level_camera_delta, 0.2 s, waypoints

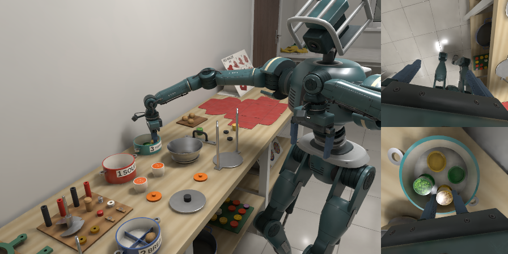R -217 686 1406, 0 100 0, -29 0 96, 36. L 347 465 859, 0 100 0, -55 0 83, 110. Base. Camera 1526, -2 40 92, 100 5 0

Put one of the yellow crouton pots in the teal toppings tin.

R500500500500501500508 L500500500 B500500500
